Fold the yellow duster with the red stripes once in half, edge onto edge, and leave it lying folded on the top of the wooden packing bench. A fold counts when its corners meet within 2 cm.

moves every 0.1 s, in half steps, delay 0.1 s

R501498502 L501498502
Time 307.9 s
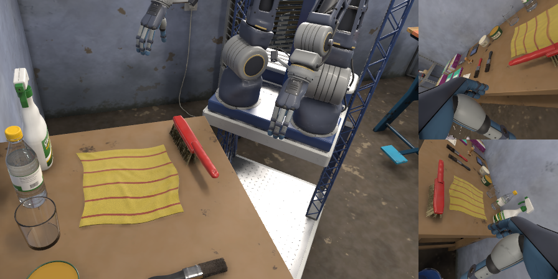C540 R473628509500600500456500410081t513490603i518589604m503590605r489590602e557551537 L559639439500600500544500590081t513510603i518411604m503411605r489410602e612553521

Lm500501500
Li498500500m500516499r500509501
Li496500500m500537488r500536496
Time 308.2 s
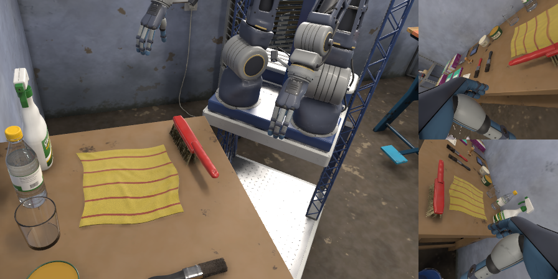C540 R473628509500600500456500410081t513490603i518589604m503590605r489590602e557551537 L559639439500600500544500590081t513510603i518411604m503412605r489410602e612553521

Li496500500m501546468r502553473
Li497500500m502534463r502543457
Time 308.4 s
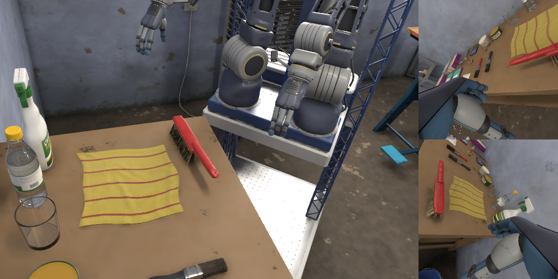C540 R473628509500600500456500410081t513490603i518589604m503590605r489590602e557551537 L559639439500600500544500590068t513510603i514411604m504448592r489448596e612553521

Lr502520463
hold
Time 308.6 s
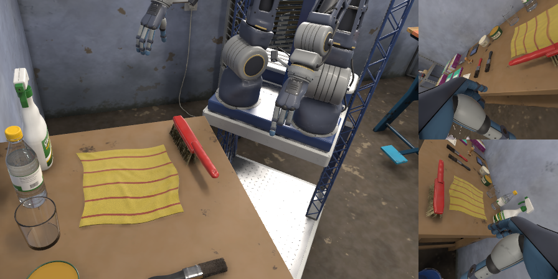C540 R473628509500600500456500410081t513490603i518589604m503590605r489590602e557551537 L559639439500600500544500590061t513510603i513411604m505461572r491466569e612553521

Lm500501494r500501494
Lr500499496
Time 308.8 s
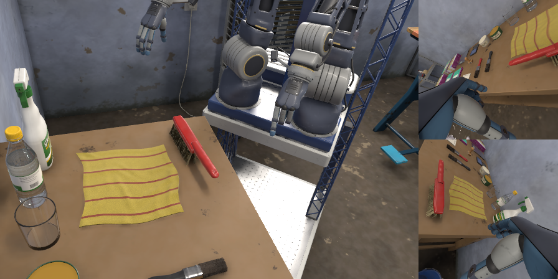C540 R473628509500600500456500410081t513490603i518589604m503590605r489590602e557551537 L559639439500600500544500590061t513511603i513411604m505463565r491468559e612553521

Rm500499500
Ri498500500m500484499r500491501 Lr500499498
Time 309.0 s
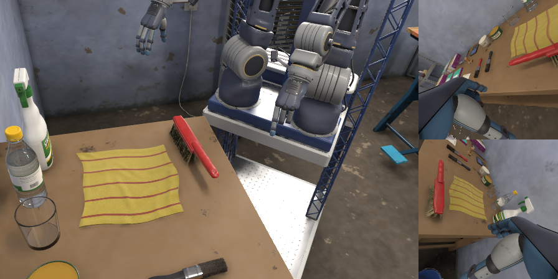C540 R473628509500600500456500410081t513490603i518589604m503589605r489590602e557551537 L559639439500600500544500590061t513511603i513411604m505463563r491467557e612553521

Ri496500500m500463488r500464495
Ri496500500m501453468r502447473
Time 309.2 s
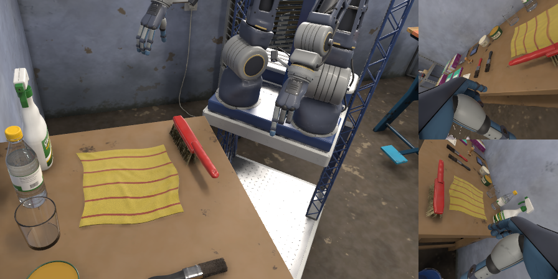C540 R473628509500600500456500410078t513490603i516589604m503571603r489575603e557551537 L559639439500600500544500590061t513511603i513411604m505463563r491466556e612553521

Ri497500500m502465463r502458456
Rm501485474r502482464
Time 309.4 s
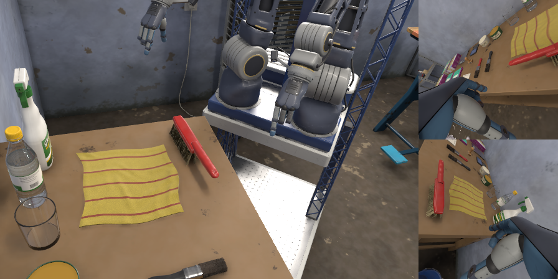C540 R473628509500600500456500410064t513490603i514589604m504544584r490542586e557551537 L559639439500600500544500590061t513511603i513411604m505463563r491466556e612553521

Rr501497482
Rm500499495r500499494
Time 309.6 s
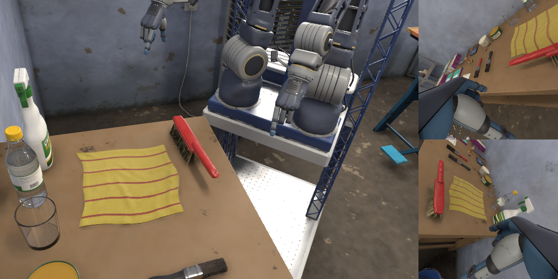C540 R473628509500600500456500410061t513490603i513589604m505537567r491534561e557551537 L559639439500600500544500590061t513511603i513411604m505463563r491466556e612553521

Rt500501500i500499500m500500496r500500495 Lt500499500i500501500
R495502489t500512501i500489501 L485500495500504500500t500488501i500511501
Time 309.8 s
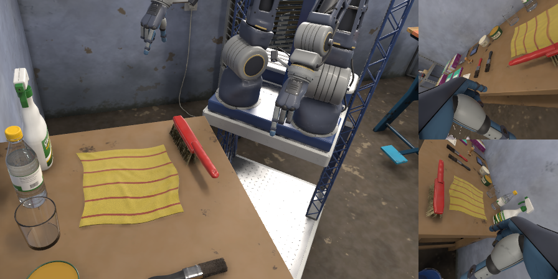C540 R473628509500600500456500410060t513490603i513588604m505536564r492533557e557551537 L559639439500600500544500590060t513510603i513412604m505463563r491466556e612553521

R486504471500502500500t500515501i500485501 L460502486501508502500t500486501i500515501
R477506453500504500500t500514501i500485501 L433504474501512502500t500486501i500515501
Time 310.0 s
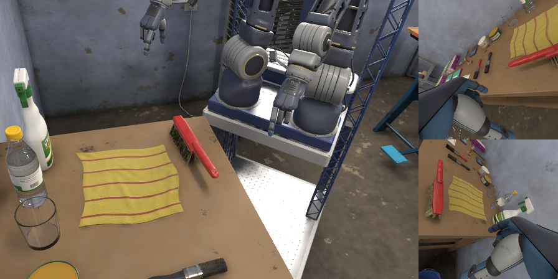C540 R472628506500600500455500410046t513499604i513578605m505537563r491534555e555551536 L555639438500600501546500589046t513501604i513422605m505463563r491466556e610552517

R468508440500506500500t500512500i500487500 L413504465501516502500t500488500i500513500
R464510430500508500500t500513500i500488500 L404506462501520502500t500487500i500512500
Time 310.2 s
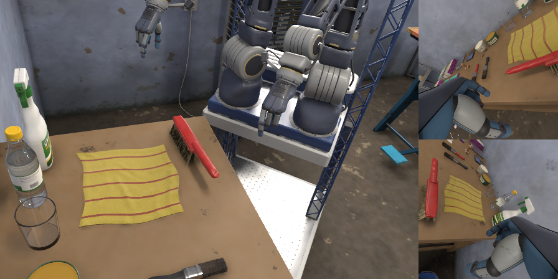C540 R470629501500600500454500411037t513505605i513572605m505537563r491534555e553551536 L548639435500600501550499587037t513496605i513428605m505463563r491466556e607551513

R463510428498510501500t500503500i500499500 L401508461501520502500t500498500i500501500
R464512430498512501500t500507499i500495499m500500499r500500499 L401508461502520503500t500494500i500505500m500500499r500500499
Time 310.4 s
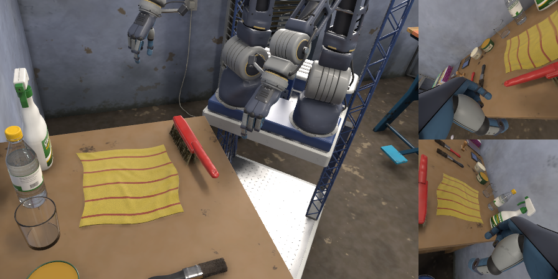C540 R465630493501600500451501413026t513512605i513565605m505537563r491534555e549550533 L537640431500600502557499582026t513488605i513435605m505463563r491466556e602550503

R464514430500512500500t500502500i500496500r500500501 L401506461502520503500t500498500
R465514432500512500500t500503500r500500501 L401508464502520503500t500497500
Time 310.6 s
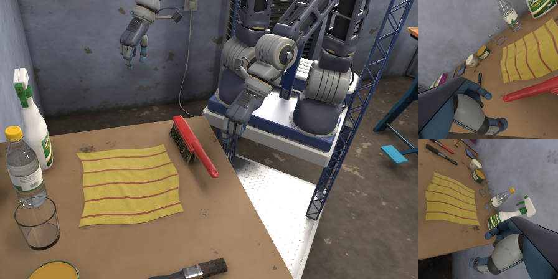C540 R460632484501600500446501416022t513515604i513563605m505537562r491534555e541550528 L524641425499600503564499577023t513486605i513437605m505463562r491466555e596551485

R465514432498514501500i500499500 L401510464502520503500t500496500
R467518431498514501500t500508499i500493499r500500499 L402510463501520502500t500495499i500505499
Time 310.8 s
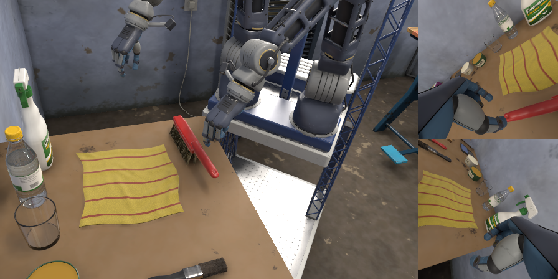C540 R456634476501600500442500418021t513515605i513562605m505536562r491534556e536550524 L512643421498600504570498572022t513485605i513438605m505464562r491466555e591553474

R467520431500516500500t499500500i499500500m500500501r500500499 L403510460499520503500t501489498i501511498m500500498r500500498
R465520432501518502500t500506499i500494499m501500500 L404512462500520504500t500497500i500503500m500500501r501500500
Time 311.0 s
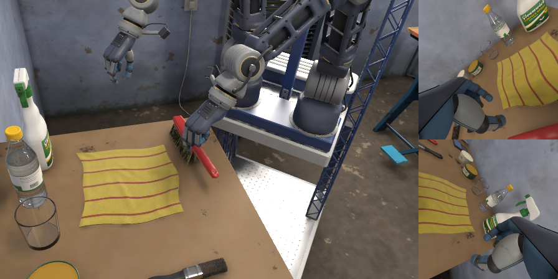C540 R453637468501600500437501422016t513519604i513559605m505536562r491534555e531551519 L502644417498600505575498566014t513480604i513443604m505464561r491466555e586557464

R467522434499518503500t500499500i500502500m500500501 L402512463502520503500t499502501i499496501m500500501r500500501
R467526434498518501500r500500501 L404514462501520502500t499504501i499494501
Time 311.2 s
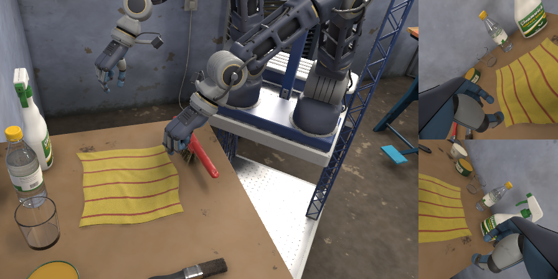C540 R450638462500600501434501425015t513520604i513558605m505536562r491534555e529551516 L494645414497600506578499562012t513479604i513444605m505464561r492466554e583560460

R468530435500520500500i500503501 L402518463501520502500
R469534437500522500500 L404520462502520503500
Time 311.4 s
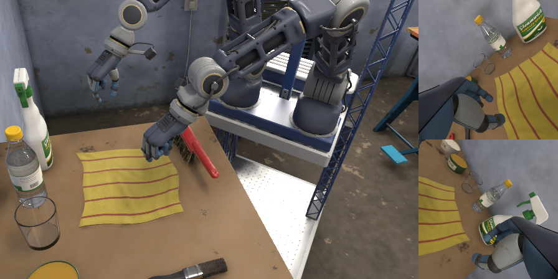C540 R446642455500600500428500430017t513519604i513560605m505536563r491534555e524553511 L483647409498600506583498556017t513481605i513440605m505464562r491466555e577567451

R470538439498522501500 L404522462500520504500
R471546445498524501500 L405524464500520504500
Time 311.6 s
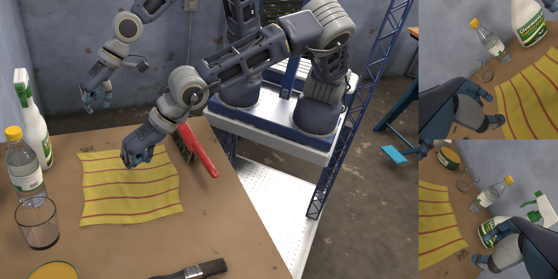C540 R441647446500600500422500438018t513518604i513561606m505536563r491534556e519557500 L469651404497600508588499547018t513482605i513439605m505464562r491466555e567580440

R475552450500526500500 L405530464502520503500
R480556458501524502500 L413536465502518503500
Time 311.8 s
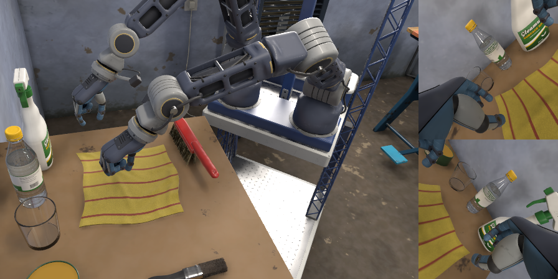C540 R438653440501600500416501446018t513518604i513561606m505536563r491534556e517561490 L459654400497600509591499540018t513482605i513439605m505464562r491466555e559592435

R485560469501524502500 L424544471499518503500
R490554480498522501500 L445546478499514503500
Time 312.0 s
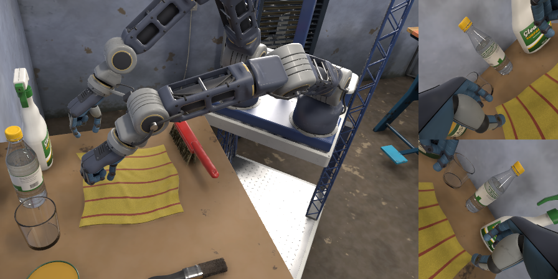C540 R437658437500600500413500451018t513518604i513561606m505536563r491534556e517563486 L452658398497599510593499536018t513482605i513439605m505464562r491466555e555599433

R496542491498516501500 L470546486501510502500
R500526500500510500500 L488528493499506503500
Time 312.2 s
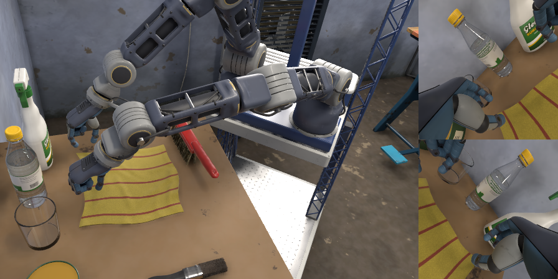C540 R436664435500600500409500458018t513518604i513561606m505536563r491534556e517568479 L447663395497599510595499531018t513482605i513439605m505464562r491466555e547610433

L497510499
hold
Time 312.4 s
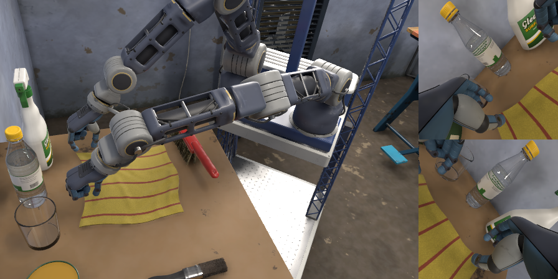C540 R436666435500600500408500461018t513518604i513561606m505536563r491534556e517570476 L446666395497599510596500529018t513482605i513439605m505464562r491466555e545615433

L503496501500500500500
hold
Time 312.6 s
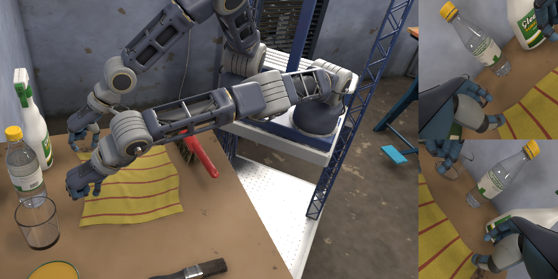C540 R436666435500600500408500461018t513518604i513561606m505536563r491534556e517570476 L446666395497599510596500529018t513482605i513439605m505464562r491466555e545615433

L501498502
hold
hold
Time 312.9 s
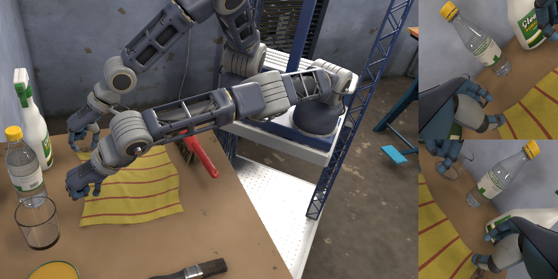C540 R436666435500600500408500461018t513518604i513561606m505536563r491534556e517570476 L446666395497599510596500529018t513482605i513439605m505464562r491466555e545616433

R504496502
hold
hold
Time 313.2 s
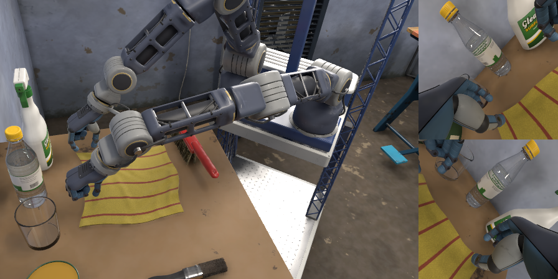C540 R436666435500600500408500461018t513518604i513561606m505536563r491534556e517570476 L446666395497599510596500529018t513482605i513439605m505464562r491466555e545616433

R499502503 L501502502
R499524506 L501522502
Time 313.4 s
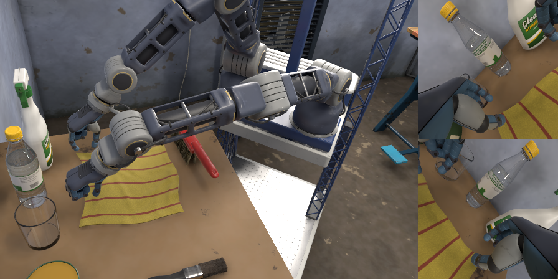C540 R436666436500600500408500461018t513518604i513561606m505536563r491534556e517570476 L446666395497599510596500529018t513482605i513439605m505464562r491466555e545616433

R500548507 L501544502
R500556507 L504554502
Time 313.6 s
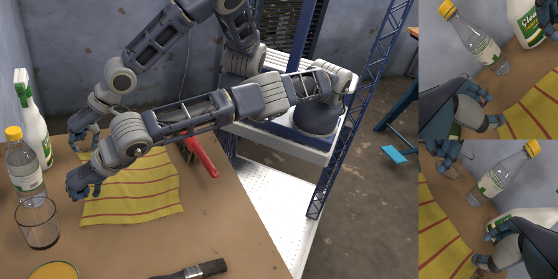C540 R436670436500600500408500461018t513518604i513561606m505536563r491534556e514571476 L446670395497599510596500529018t513482605i513439605m505464562r491466555e545618433

R499552506498502501500 L504552502
R500538504 L502538503
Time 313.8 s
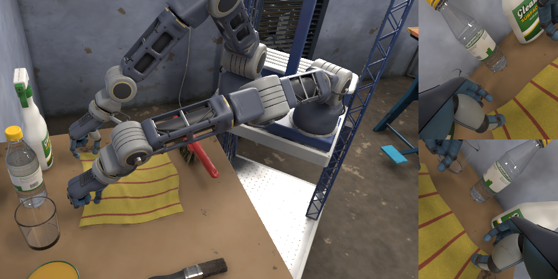C540 R435675437500600500408500461018t513518604i513561606m505536563r491534556e512572475 L446674395497599510596500529018t513482605i513439605m505464562r491466555e545618432

R502524503 L501524502
R501510502 L501510502
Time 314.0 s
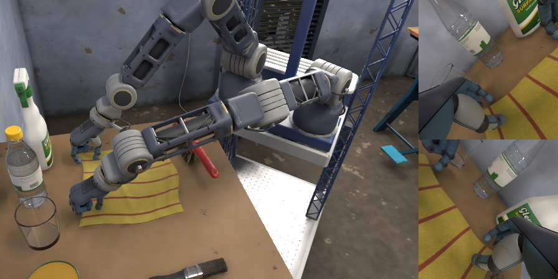C540 R435680437500600500408500462018t513518604i513561606m505536563r491534556e508574475 L446680395497599510596500529018t513482605i513439605m505464562r491466555e545621431

hold
hold
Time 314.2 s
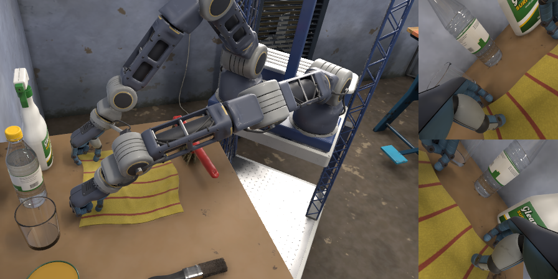C540 R435680437500600499408499462018t513518604i513560605m505536563r491534556e508574475 L446680395497599510596500529018t513482605i513439605m505464562r491466555e545621431

R503502501
Ri499500500 L501502502
Rt500501501
hold
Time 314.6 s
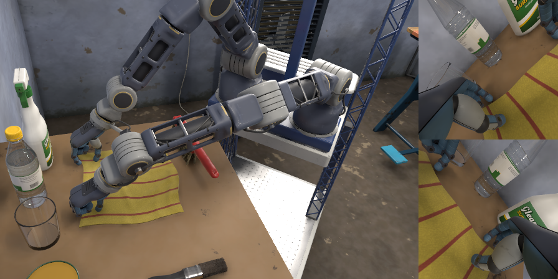C540 R435680437500600500408500462018t512518605i512560605m505536563r491534556e508574475 L446680395497599510596500529018t513482605i513439605m505464562r491466555e544621432

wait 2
Rt500507500i500494500 Lt499494500i500505500
hold
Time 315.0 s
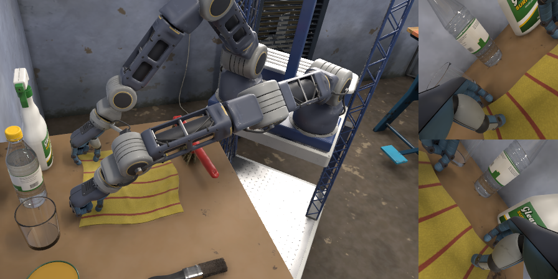C540 R435680437500600500408500462017t512518605i512560606m505536563r491534556e508574475 L446680395497599510596500529017t513482605i513440605m505464562r491466555e544621432

R501502502i500494500 Lt500494500i500505500
Rt501507499i501494500 Lt500494500i500505500
